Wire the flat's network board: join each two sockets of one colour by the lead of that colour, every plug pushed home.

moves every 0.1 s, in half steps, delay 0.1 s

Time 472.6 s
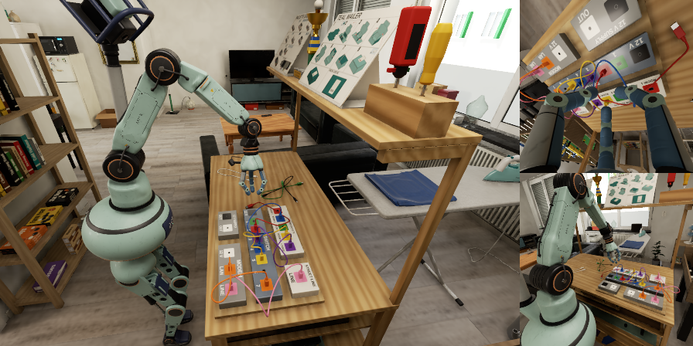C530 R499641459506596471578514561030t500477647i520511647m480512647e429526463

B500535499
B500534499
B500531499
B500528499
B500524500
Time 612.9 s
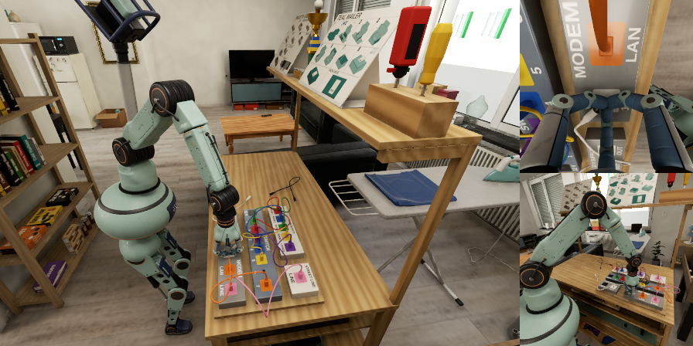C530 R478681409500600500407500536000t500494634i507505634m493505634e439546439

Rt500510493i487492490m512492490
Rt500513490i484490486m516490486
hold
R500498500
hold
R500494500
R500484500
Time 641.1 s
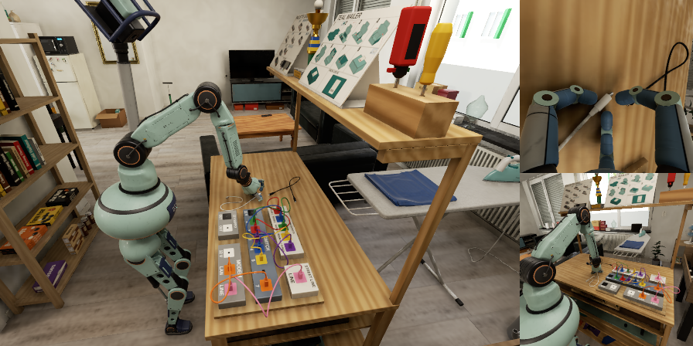C530 R505690518540580545591470473029t500477633i519511633m481512633e456556487

R500506500
R500510500t500505500i496497500m504497500
hold
Rt500504501i496497500m504497500
R504508499t500504501i496497500m504497500
Ri496498500m504497500
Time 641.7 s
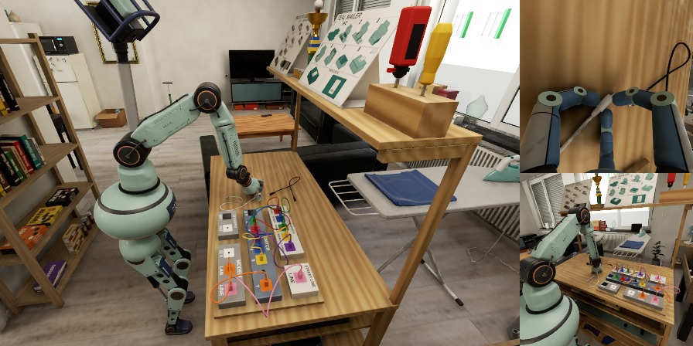C530 R505691518539580545592471473018t500483632i515508633m486509633e456556487

Rt500504500i495498500m504497500
Rt500504500i495498500m504497500
Rt500504500i495497500m504497500
Rt500499500i496497500m500499500
Rt500501499i499499499m502498498
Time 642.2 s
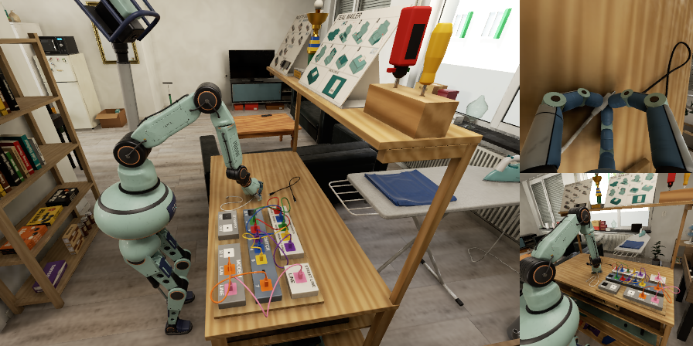C530 R505691518540580545591470473009t500486633i509505633m489507634e456556487

Rt500504497i497498497m504496496
Ri496498497m505496496
R502504500t500505497m506496495
R502498500t500505497m506495495
R502488500t500506496i497499499m507494494
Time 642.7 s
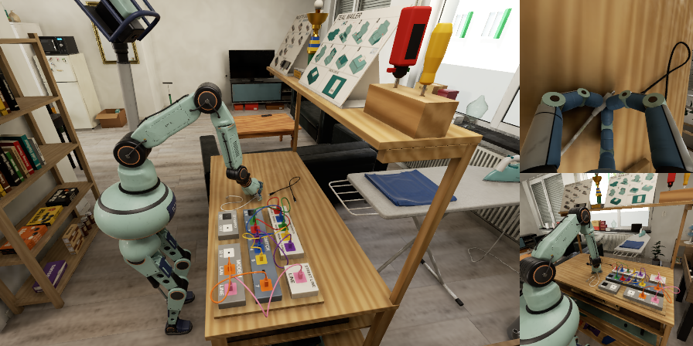C530 R505691518540580545591470473007t500486633i507504630m490508633e456556487

R502480500i498499500
R500476500t500505497i500500501m505494495
R500480500
R498486500m505493495
R500492500
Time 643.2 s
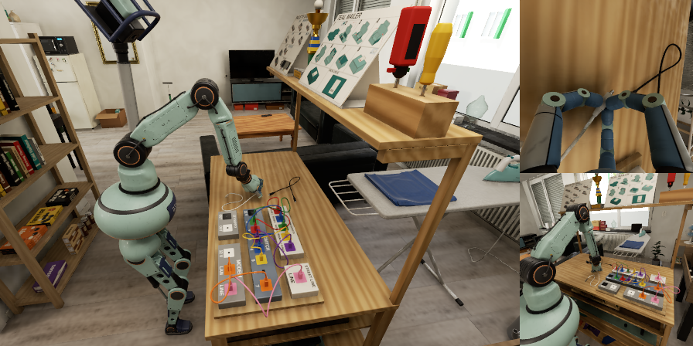C530 R505686518540580545591470473007t500486633i507504631m490508633e453552487

hold
hold
R500500500
Ri500501502m505492495
hold
R500498500
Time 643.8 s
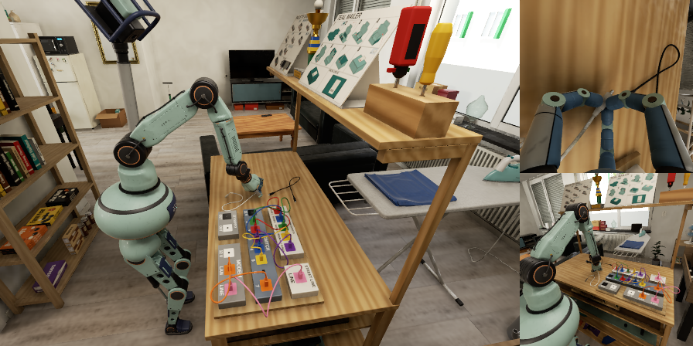C530 R505685518540580545591470473007t500486633i507504632m490507633e453552487

R500482500499498502500
R498466500495496505500
R498448500494496508500
R498438500492496508500
R498436499492498508500
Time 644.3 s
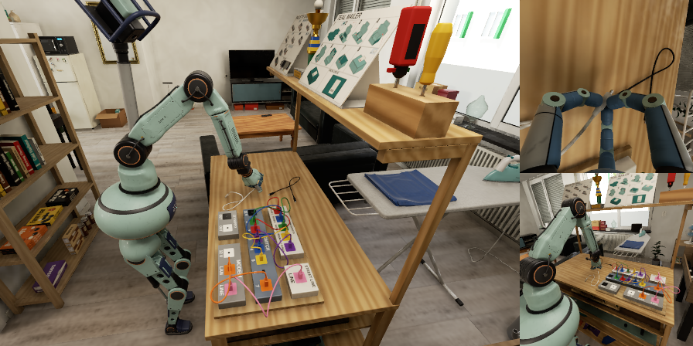C530 R505675518535584542593473477008t500486633i507505632m490507633e446543487

R496438499492500508500
R496442499493500506500
R496446501493502506500
R496450501494504508500
R496452499494504508500
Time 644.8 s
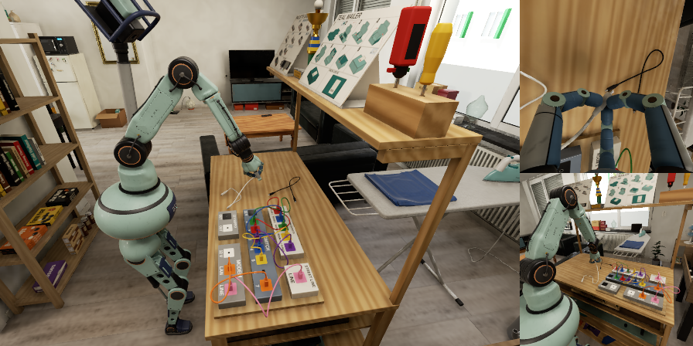C530 R504659518531588536594477477008t500486633i507505632m490507633e434532487

R495452497494506508500
R495450497493508506500
R494448499492510508500
R492446500492512508500
R493442496492514508500t500506496i500499500
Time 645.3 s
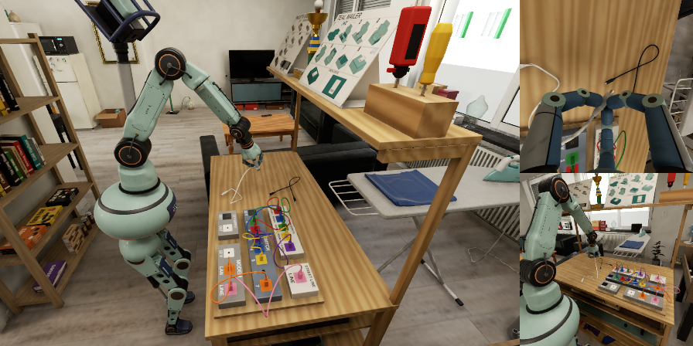C530 R502645517528592528594481471008t500486633i507505632m490507633e424525487

R493438496492518510500
R491432496492524510500
R491428496492530510500
R489424496493538512500
R489422496494544512500m506493494
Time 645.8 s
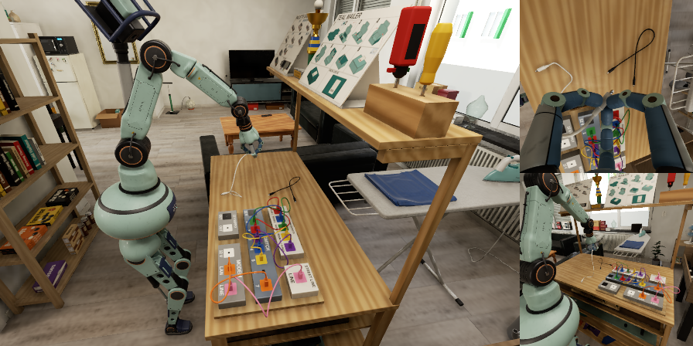C530 R500624516524596513583487446008t500486633i508504632m490507633e413520486

R489422496494550512500t500507495i498499499m506492494
R489422498496554511500m507492493
R489422498496560511500
R489426498498562511500m507491493
R491430498500562510500
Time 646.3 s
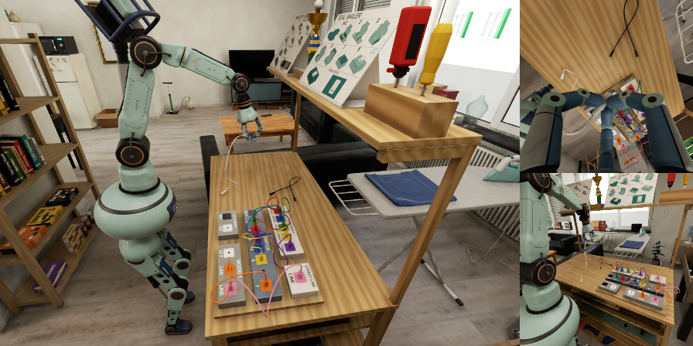C530 R497605515519598500550491414007t500486633i508504632m490507633e406517486

R492436500502562508500
R492438500502562508500
R491434498501562506500
R491434498501562506500
R491432498503564505500
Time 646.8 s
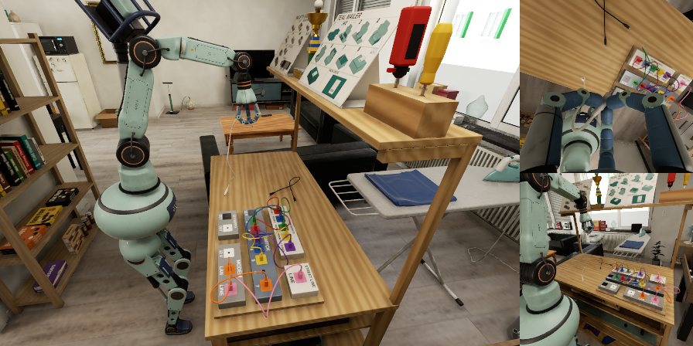C530 R494587514511599493495494400007t500486633i508504632m490507633e406517487

R494434499503562505500
R494432499501562504500
R494434499500558502500
R493438497502554501500
R495448497502546501500
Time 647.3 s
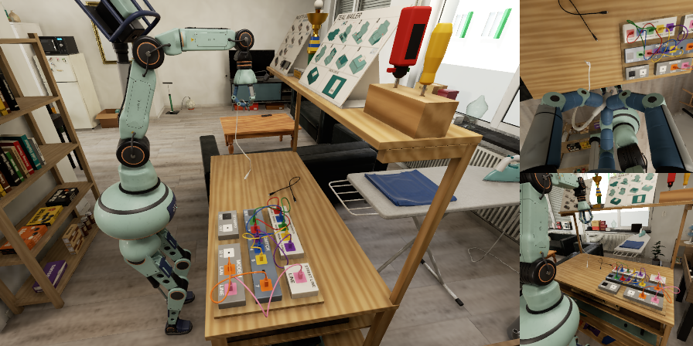C530 R492568513504600492442496418007t500486633i507504632m490507633e408518487

R498458499500536502500
R500470500500526500500
R500478500500518500500
R498486500500510500500
R500494500500504500500
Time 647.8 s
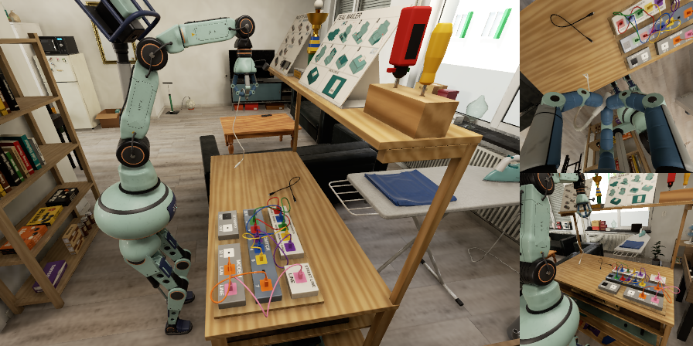C530 R491561513502600492425496434007t500486633i507504632m490507633e410519488

hold
hold
hold
hold
hold
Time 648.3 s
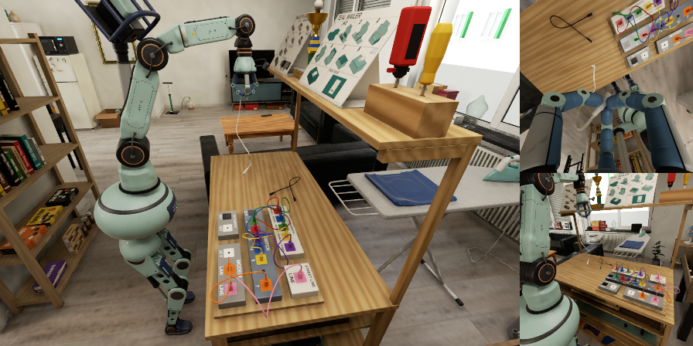C530 R491560513502600492425496434007t500486633i507504632m490507633e411519488

hold
hold
hold
hold
hold
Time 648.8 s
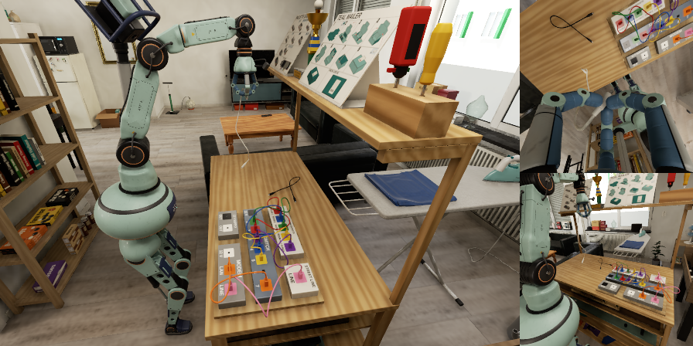C530 R491560513502600492425496434007t500486633i507504632m490507633e411519488

hold
hold
hold
hold
hold
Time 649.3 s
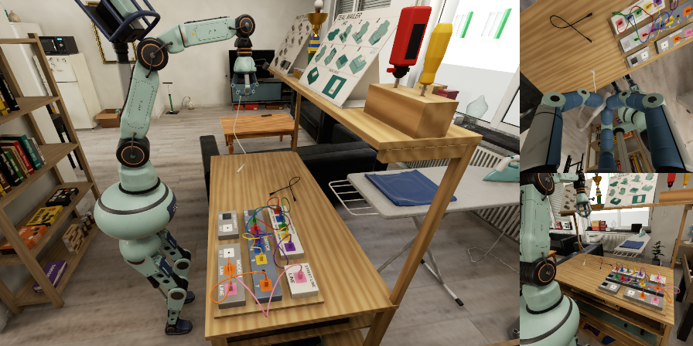C530 R491560513502600492425496434007t500486633i507504632m490507633e411519488

hold
hold
hold
hold
hold
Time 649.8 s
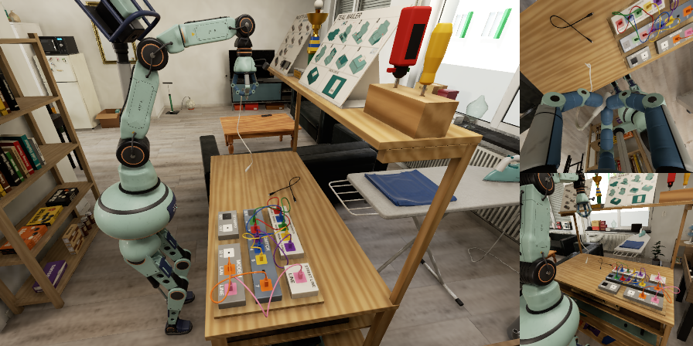C530 R491560513502600492425496434007t500486633i507504632m490507633e411519488

hold
hold
hold
hold
hold
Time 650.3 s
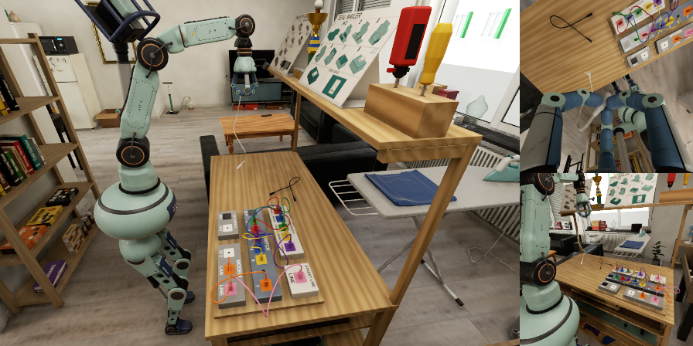C530 R491560513502600492425496434007t500486633i507504632m490507633e411519488

hold
hold
hold
hold
hold
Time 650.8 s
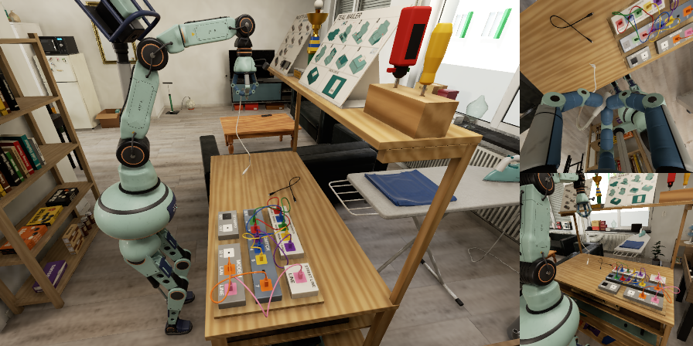C530 R491560513502600492425496434007t500486633i507504632m490507633e411519488

hold
hold
hold
hold
hold
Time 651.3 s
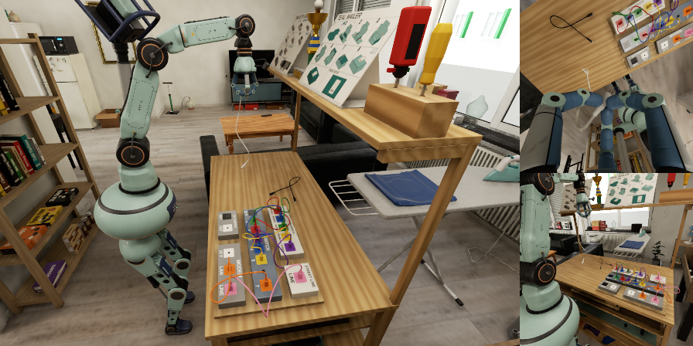C530 R491560513502600492425496434007t500486633i507504632m490507633e411519488

hold
hold
hold
hold
hold
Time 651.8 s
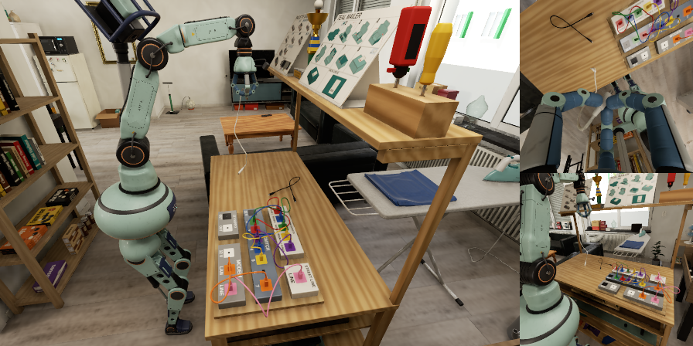C530 R491560513502600492425496434007t500486633i507504632m490507633e411519488

hold
hold
hold
hold
hold
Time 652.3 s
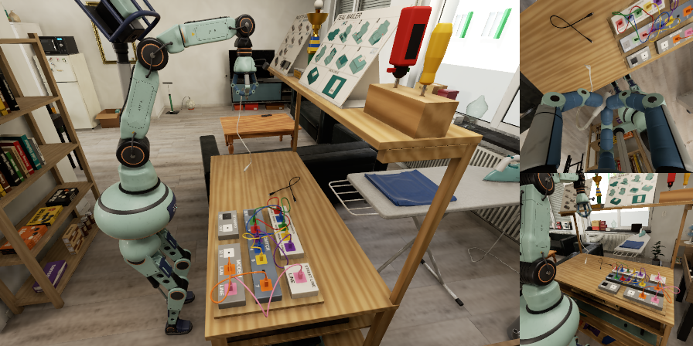C530 R491560513502600492425496434007t500486633i507504632m490507633e411519488

hold
hold
hold
hold
hold
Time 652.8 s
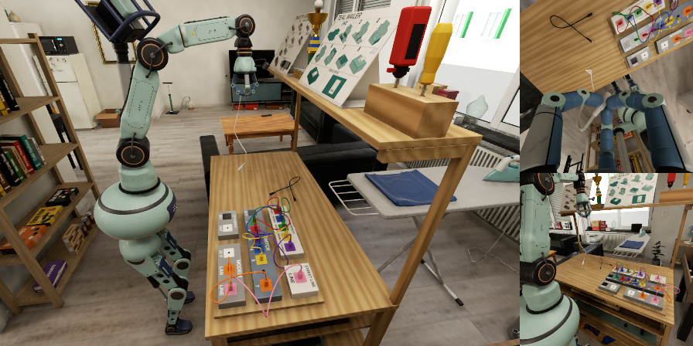C530 R491560513502600492425496434007t500486633i507504632m490507633e411519488

hold
hold
hold
hold
hold
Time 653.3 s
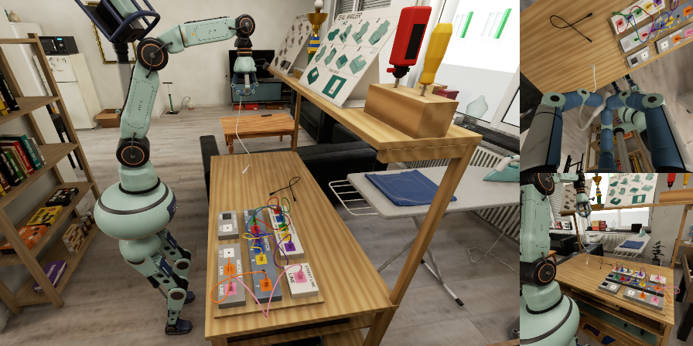C530 R491560513502600492425496434007t500486633i507504632m490507633e411519488

hold
hold
hold
hold
hold
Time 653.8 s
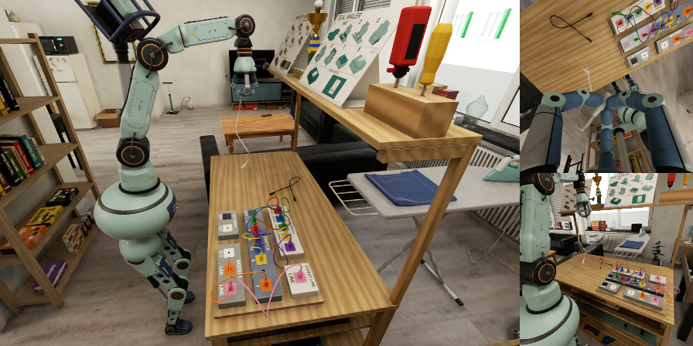C530 R491560513502600492425496434007t500486633i507504632m490507633e411519488

hold
hold
hold
hold
hold
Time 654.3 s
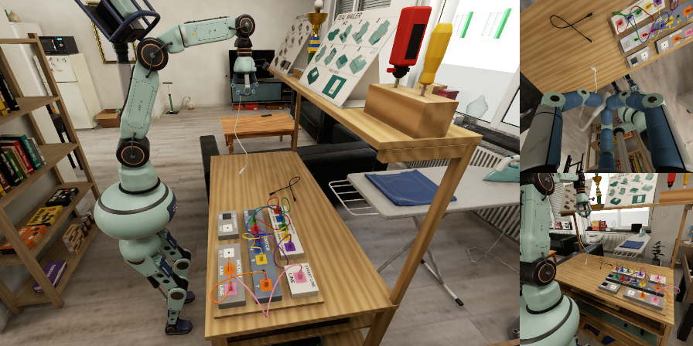C530 R491560513502600492425496434007t500486633i507504632m490507633e411519488

hold
hold
hold
hold
hold
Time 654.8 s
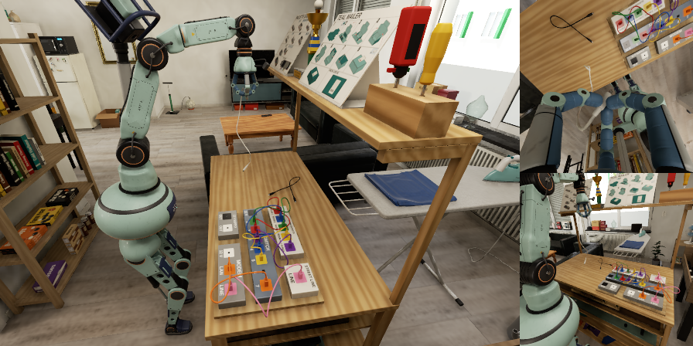C530 R491560513502600492425496434007t500486633i507504632m490507633e411519488

hold
R502516501500502502500
R506534501502502501500
R511552502504504501500
R512564499504504501500i500500501m505492494
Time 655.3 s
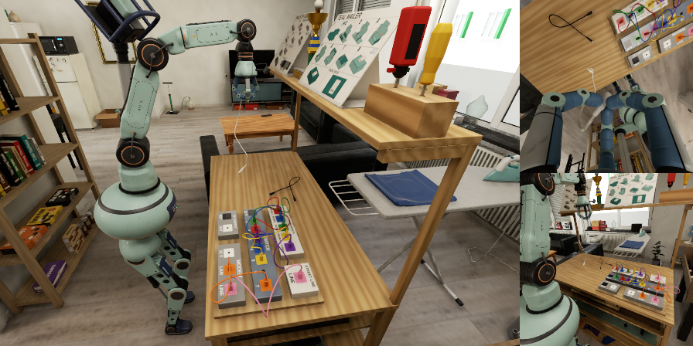C530 R493569514501600494424496436007t500486633i507504632m490507633e411519488

R511574495506506501500t500506496m505493495
R512582491508508500500t500507495m506492494
R509582484511508502500i498499499
R507580476513510501500m507492493
R504576464515514501500
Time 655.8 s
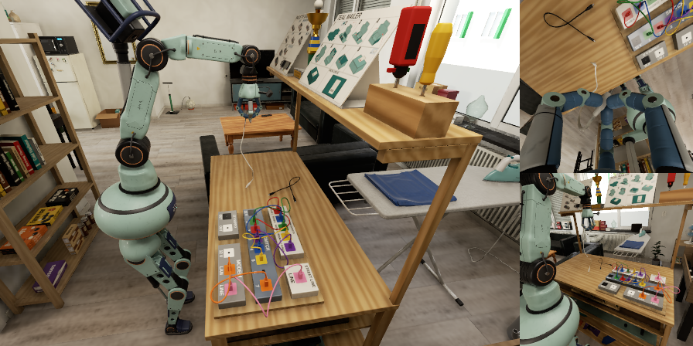C530 R495589510499600502419500441008t500486633i508504632m490507633e412519486

R498572455515516501500
R494564446514518499500
R492558438512520499500
R488554433512520499500
R486552431512520499500
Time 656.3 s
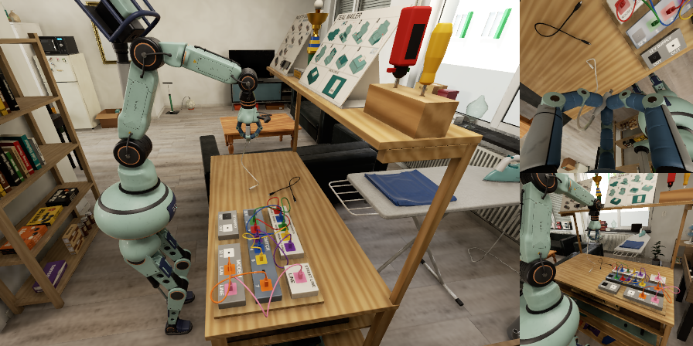C530 R494607495500599515411507456007t500486633i507504632m490507633e410518480

R486548429512520497500
R485546427510520498500t500508494i499500500m506491493
R485546427510522498500t500507495m506492494
R485546426510522498500t500506496i500500501m504493495
R483542428510520498500
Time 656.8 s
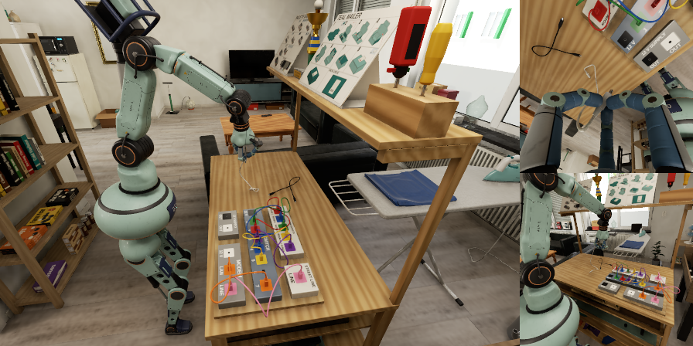C530 R490619476506597525404512475007t500486633i507505632m490507633e410518474

R483542426509520496500m505493495
R483540426507520496500i500499500
R483542426507522496500
R483542428507522496500
R483540426507520496500
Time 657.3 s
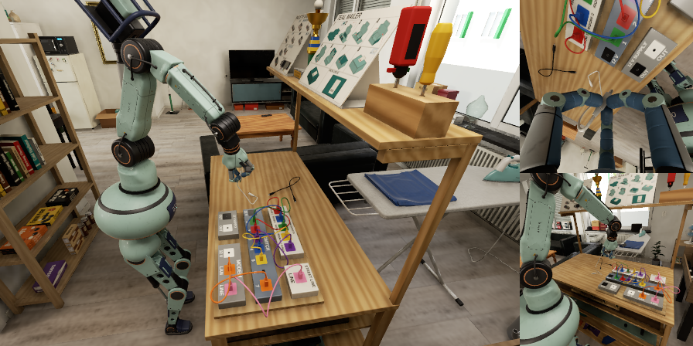C530 R486631456515594531402517496008t500486633i508504633m490507633e412520466

R483538426507520496500
R483538426505520497500
R482540424505520495500
R480540424505520495500
R481540426505520495500
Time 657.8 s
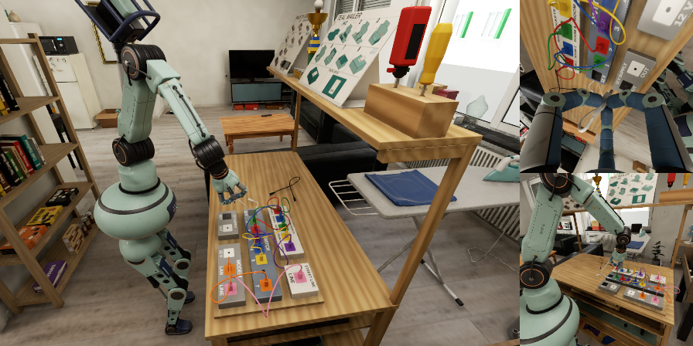C530 R481642435525591534403521516008t500486633i508504633m490507633e416524454

R483540428505520495500
R483542428505520495500
R481544428505518495500
R482550432505516495500
R483556436505514495500
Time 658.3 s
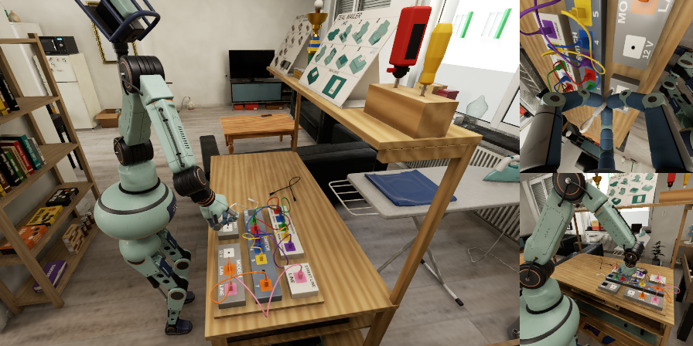C530 R476655414536587534409524535008t500486633i508504633m490507633e419532438

R487560452503510495500
R492562467501508496500
R496558482
R500550492500502500500
R501536496500502500500
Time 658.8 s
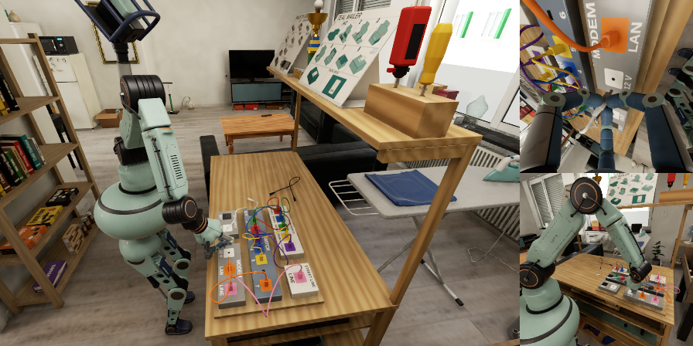C530 R474669407539586534412525539008t500486633i508504633m490507633e424542426

R500524498
R500512500
R500508502
hold
R500500500
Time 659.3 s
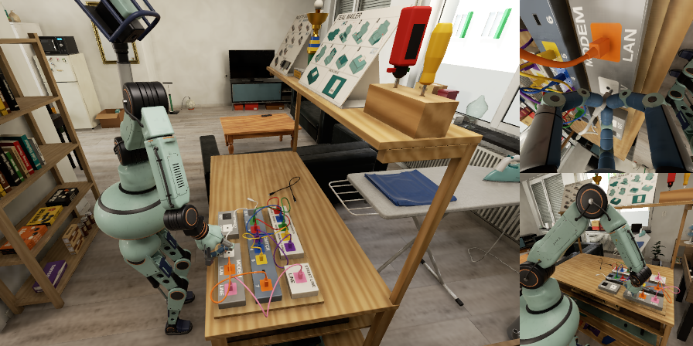C530 R474673407540586533412525540008t500486633i508504633m490507633e425545425

hold
Ri499501500
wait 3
R503502503502502501500
R507502504505502503500
R510502506505502503500
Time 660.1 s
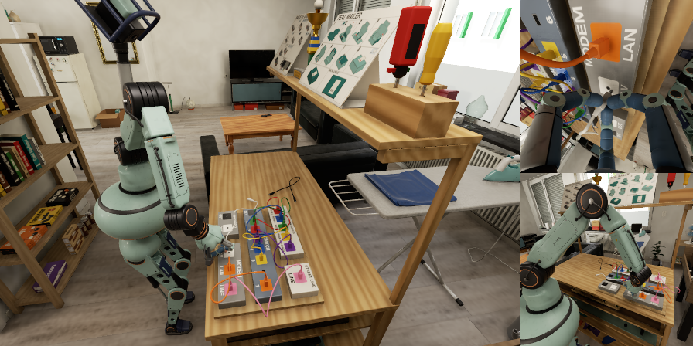C530 R475673408539585534412524541008t500486633i508505633m490507633e425545425

R510504506505504503500
R510504506505504505500
R507504504505504505500
R505504503
R502504501
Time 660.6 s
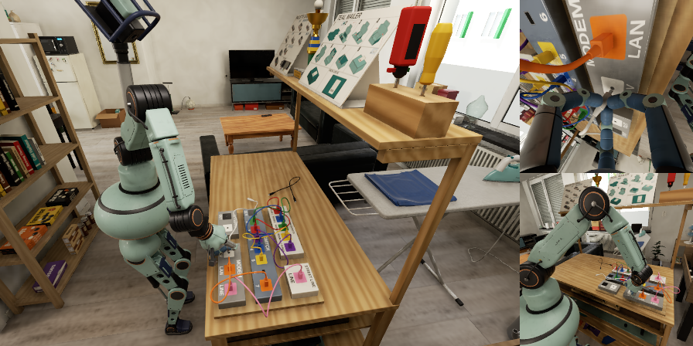C530 R477674409537585537413519545008t500486633i508505633m490507633e427547425

R502504501i500499499
R501506504
R501506504
R501506504
R500504502
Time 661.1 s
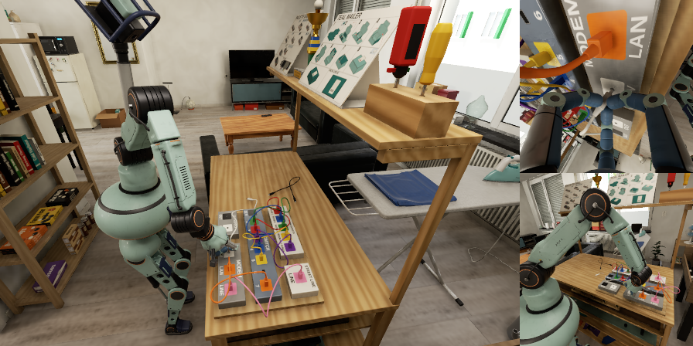C530 R478676410537585537413519545008t500486633i508505632m490507633e428547424

R500504502
R500504500
R500506500i496498497m505494496
Rm505493495
R500498500t500507496m507492494
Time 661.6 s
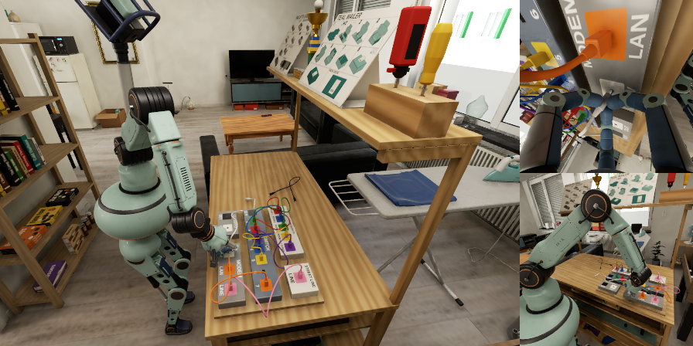C530 R478677410537585537413519545007t500486633i507504630m490507633e428548424

R500498500
Rt500507495i499499500
hold
hold
hold
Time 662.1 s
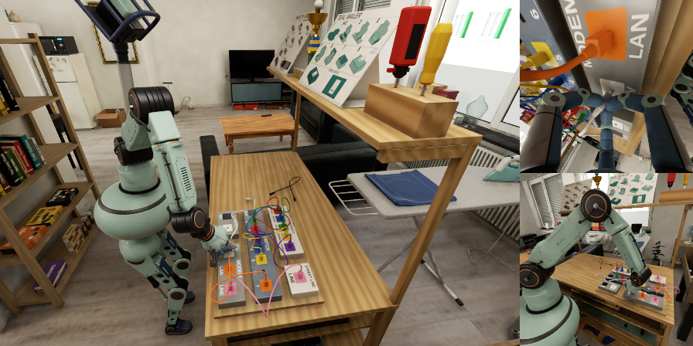C530 R478677410537585537413519545007t500486633i506504630m490507633e428548424

Rt500505496i502501502m504494495
Ri502501503
Rm505493495
R498502499
R497502497
R497504497i499499499m505494495
R495504495t500506496i498498498m506493495
R495502495i496498496m507493494
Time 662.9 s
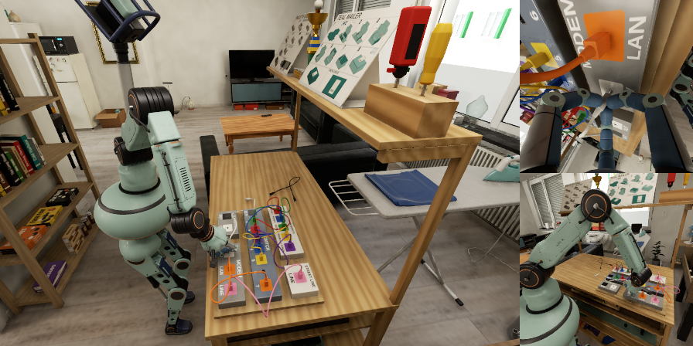C530 R477677410537585537413519545008t500486632i508504632m489507633e428548424

Rt500507496i495498496
R497502497i497499498
R497504497i499499500
Rm507492494
hold
